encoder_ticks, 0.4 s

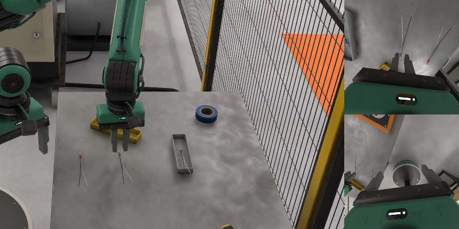R joints 105 17 -88 86 -76 97 -109, 590 -7 185, 0 0 -100, 0 -100 0, 110. L joints -48 138 33 110 113 -58 17, 547 296 39, 0 1 -100, -48 -87 -1, 16. Torso joints 537. Camera 1409 -417 969, -56 58 -59, 67 73 8
3239,2240,1047,3032,1178,3152,804,110,1500,3618,2425,3301,3330,1383,2246,16,537

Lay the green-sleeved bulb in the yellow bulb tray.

3239,2240,1047,3032,1178,3152,805,110,1475,3623,2414,3306,3305,1414,2261,16,537
